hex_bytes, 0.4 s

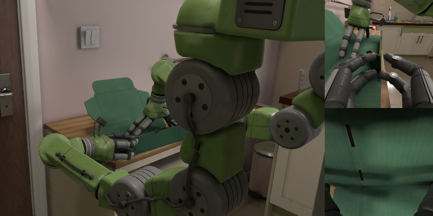R -16 460 1152, -12 98 17, -77 2 -64, 126, tips 18 -102 126, 18 112 119, -18 102 129, -18 -102 129. L -78 419 968, 72 18 67, 69 0 -73, 14, tips 18 17 145, 18 -13 144, -18 -11 144, -18 7 138. Base. Camera 1327, 1 29 96, 100 -5 0

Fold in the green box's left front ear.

7AE7B77758457FB7CF0008008008008007B287B8008008008008008007E78037A97FC7DF7F6E4A8008008008008008008008008008008008008017FC7FA
